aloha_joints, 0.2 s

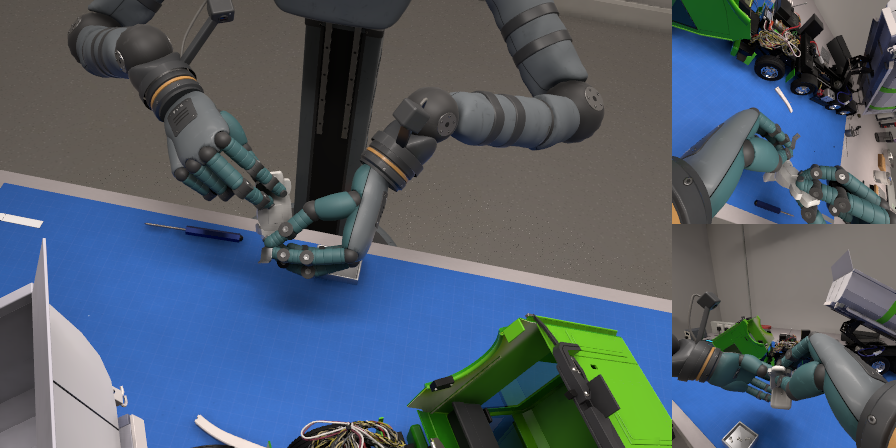R joints 37 32 -29 113 -125 44 -142, 505 -1 163, 20 78 -60, 86 15 48, 0, tips 14 37 124, 24 50 126, 6 53 125, -10 43 56, -22 41 51. L joints 52 38 -50 108 45 -56 129, 544 16 120, 29 -91 -28, -75 -40 53, 0, tips 16 -43 123, 21 -53 126, 5 -50 124, -13 -47 121, -28 -49 109. Torso joints 677. Camera 1037 115 747, -65 -5 -76, -18 98 9
[0.901, 0.671, -0.876, 1.889, 0.791, -0.976, 2.253, 0.00, 0.016, -0.043, 0.123, 0.021, -0.053, 0.126, 0.005, -0.050, 0.124, -0.013, -0.047, 0.121, -0.028, -0.049, 0.109, 0.641, 0.561, -0.505, 1.972, -2.174, 0.776, -2.472, 0.00, 0.014, 0.037, 0.124, 0.024, 0.050, 0.126, 0.006, 0.053, 0.125, -0.010, 0.043, 0.056, -0.022, 0.041, 0.051, 0.677]

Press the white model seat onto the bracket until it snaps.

[0.900, 0.671, -0.875, 1.889, 0.795, -0.976, 2.253, 0.00, 0.017, -0.081, 0.099, 0.018, -0.020, 0.105, 0.005, -0.036, 0.115, -0.011, -0.041, 0.118, -0.027, -0.049, 0.109, 0.658, 0.558, -0.519, 1.955, -2.162, 0.782, -2.489, 0.00, 0.022, 0.082, 0.095, 0.015, 0.022, 0.109, 0.005, 0.033, 0.112, -0.010, 0.043, 0.056, -0.022, 0.041, 0.051, 0.677]
